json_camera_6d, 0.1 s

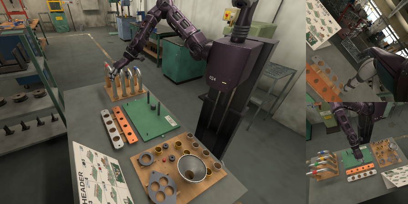R -188 -135 814, -19 82 54, -75 24 -62, 81, tips 13 -11 103, 20 89 104, 5 90 105, -9 34 56, -18 33 50. Base. Camera 741, 1 -80 -60
{"arm": {"position": [-0.188, -0.135, 0.814], "rotation": [0.638, 0.517, -0.571, -0.747, 0.236, -0.621], "gripper": 0.081, "thumb": [0.013, -0.011, 0.103], "index": [0.020, 0.089, 0.104], "middle": [0.005, 0.090, 0.105], "ring": [-0.009, 0.034, 0.056], "little": [-0.018, 0.033, 0.050]}, "base": [0.000, 0.000, 0.000]}

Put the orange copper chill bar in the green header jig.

{"arm": {"position": [-0.222, -0.127, 0.836], "rotation": [0.591, 0.576, -0.565, -0.757, 0.153, -0.635], "gripper": 0.081, "thumb": [0.013, -0.010, 0.103], "index": [0.020, 0.089, 0.104], "middle": [0.005, 0.090, 0.105], "ring": [-0.009, 0.034, 0.056], "little": [-0.017, 0.033, 0.050]}, "base": [0.000, 0.000, 0.000]}
